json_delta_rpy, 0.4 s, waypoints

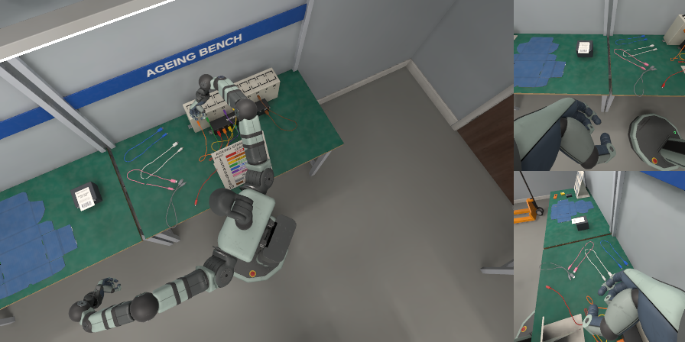R 464 -388 1175, -49 54 -69, 86 16 -48, 10, tips 14 23 91, 14 56 91, 5 37 62, -8 34 55. L 445 425 1147, -58 -42 -70, -81 18 56, 9, tips 14 -24 90, 14 -55 92, 5 -36 62, -9 -34 55. Base. Camera -32 140 2523, 10 -28 -95, -92 -39 2

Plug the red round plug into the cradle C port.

{"right": {"position": {"x": 15.5, "y": 133.3, "z": -90.3}, "rotation": {"roll": -10.2, "pitch": -14.5, "yaw": 4.3}, "thumb": {"thumb_x": 0.1, "thumb_y": 0.0, "thumb_z": 0.0}, "index": {"index_x": -0.2, "index_y": -0.3, "index_z": -0.1}, "middle": {"middle_x": -0.8, "middle_y": 0.0, "middle_z": 0.8}, "ring": {"ring_x": 0.0, "ring_y": 0.0, "ring_z": 0.1}}, "left": {"position": {"x": 0.5, "y": 2.3, "z": -1.1}, "rotation": {"roll": -0.1, "pitch": 0.0, "yaw": 0.0}, "thumb": {"thumb_x": 0.0, "thumb_y": -0.1, "thumb_z": 0.0}, "index": {"index_x": -0.1, "index_y": 0.4, "index_z": -0.1}, "middle": {"middle_x": -0.1, "middle_y": -0.1, "middle_z": 0.2}, "ring": {"ring_x": 0.0, "ring_y": 0.0, "ring_z": 0.1}}, "base": {"forward": -0.1, "left": -0.1, "turn_left": 0.0}}
